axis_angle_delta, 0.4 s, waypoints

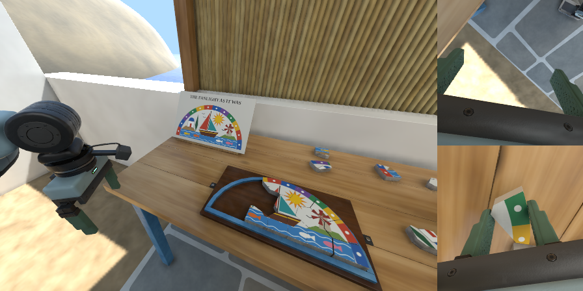R 463 -649 70, 0 -1 -100, -99 -15 1, 43. L 426 298 111, 0 0 -100, -97 -22 0, 110. Base. Camera 229 6 424, 83 6 -55, 7 -100 0

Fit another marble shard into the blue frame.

right position: 2.3 10.2 1.0; rotation: 0.02 0.00 1.00 29.9; gripper: 1.8
left position: 0.1 -0.1 0.0
base: 0.1 0.0 0.0
